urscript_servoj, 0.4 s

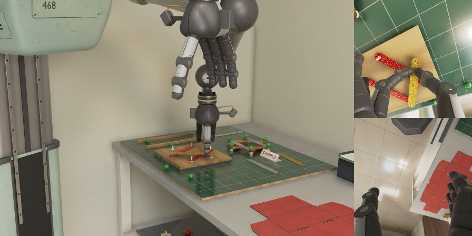R joints 120 11 -113 97 -69 27 85, 513 -21 357, 0 0 -100, 0 100 0, 126, tips 0 -75 145, 23 74 147, 0 74 147, -23 74 147. L joints 78 6 128 119 63 -28 -88, 212 473 54, 0 0 -100, 57 -82 0, 1, tips 0 12 144, 23 -91 138, 0 -7 145, -23 -91 138. Torso joints 880. Base. Camera 948 -688 487, -58 78 -24, 81 59 0
servoj([2.0872, 0.1895, -1.9785, 1.6888, -1.2117, 0.4667, 1.4795]) # right
rq_move(0) # right
set_thumb([0.000, -0.075, 0.145]) # right
set_index([0.023, 0.074, 0.147]) # right
set_middle([0.000, 0.074, 0.147]) # right
set_ring([-0.023, 0.074, 0.147]) # right
servoj([1.3584, 0.1132, 2.2257, 2.0827, 1.1039, -0.4921, -1.5408]) # left
rq_move(253) # left
set_thumb([0.000, 0.012, 0.144]) # left
set_index([0.023, -0.091, 0.138]) # left
set_middle([0.000, -0.007, 0.145]) # left
set_ring([-0.023, -0.091, 0.138]) # left
set_torso([0.880])
set_base([0.000, 0.000, 0.0000])

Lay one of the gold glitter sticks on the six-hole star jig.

servoj([1.3481, 0.1098, 2.2348, 2.0709, 1.0940, -0.4999, -1.5245]) # left
rq_move(255) # left
set_thumb([0.000, 0.010, 0.144]) # left
set_middle([0.000, -0.004, 0.144]) # left
set_ring([-0.023, -0.091, 0.137]) # left
set_base([0.000, 0.000, -0.0001])
